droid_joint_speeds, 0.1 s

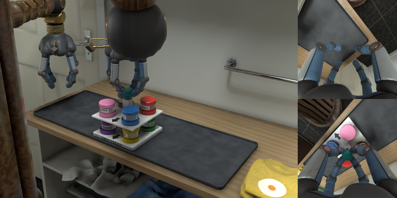R joints -4 8 -32 89 4 -96 39, 511 34 162, 0 0 -100, 100 -4 0, 29, tips 0 -24 179, 24 -1 178, 0 25 178, -24 0 178. L joints 5 2 8 90 0 -92 -18, 539 347 123, 0 0 -100, -100 9 0, 62, tips 0 41 179, 41 0 178, 0 -40 179, -40 0 178. Torso joints 763. Base. Camera -342 -539 571, 80 46 -39, 50 -86 1

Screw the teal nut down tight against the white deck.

[-0.07, -0.04, 0.08, 0.04, -0.08, 0.04, 0.85, 0.93, 0.000, 0.000, 0.000, 0.000, 0.000, 0.000, 0.000, 0.000, 0.000, 0.000, 0.000, 0.000, 0.00, 0.00, 0.00, 0.00, 0.00, 0.00, 0.00, 0.68, 0.000, 0.000, 0.000, 0.000, 0.000, 0.000, 0.000, 0.000, 0.000, 0.000, 0.000, 0.000, 0.000, 0.000, 0.000, 0.00]
